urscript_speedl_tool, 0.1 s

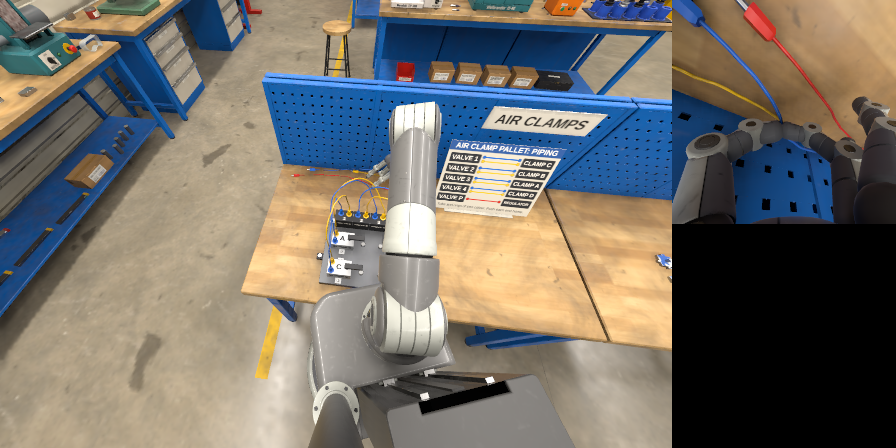R 251 846 788, -17 95 25, -91 -6 -41, 0, tips 0 -13 159, 30 92 177, 0 5 162, -30 92 177. Base. Camera 890, 0 85 52, 100 0 0

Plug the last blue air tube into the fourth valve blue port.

speedl(in_tool([0.009, 0.016, -0.065, 0.00, 0.00, 0.00]), a=5)
rq_move(255)
set_thumb([0.000, 0.000, 0.000])
set_index([0.000, 0.000, 0.000])
set_middle([0.000, 0.000, 0.000])
set_ring([0.000, 0.000, 0.000])
set_base([0.000, 0.000, 0.00])
